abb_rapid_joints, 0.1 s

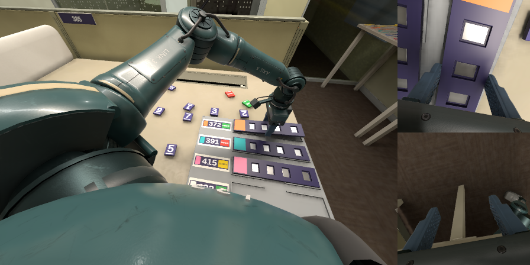R joints 94 45 -96 76 -87 88 -91, 551 -296 110, 0 -1 -100, -85 -53 0, 72. L joints 101 17 -122 72 -74 63 172, 567 109 37, 9 -1 -100, 84 53 8, 63. Torso joints 286. Base. Head 42 49. Camera 87 52 460, 48 44 -76, 67 -74 0
T_ROB_R: MoveAbsJ [94.5,44.8,-95.9,76.4,-86.7,88.0,-90.7], vmax, fine, tool0;
T_ROB_R: g_MoveTo 71.7;
T_ROB_L: MoveAbsJ [101.0,17.0,-122.4,72.3,-73.8,62.5,171.9], vmax, fine, tool0;
T_ROB_L: g_MoveTo 62.7;
Set_torso [286.4];
Set_base [0.0,0.0,0.0];
Set_head [42.2,49.5];

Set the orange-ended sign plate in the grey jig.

T_ROB_R: MoveAbsJ [94.5,44.9,-95.9,76.6,-86.7,88.0,-90.5], vmax, fine, tool0;
T_ROB_L: MoveAbsJ [100.5,15.4,-123.0,70.7,-73.6,64.4,171.8], vmax, fine, tool0;
T_ROB_L: g_MoveTo 52.7;
Set_base [0.0,0.1,0.0];
Set_head [42.0,49.4];
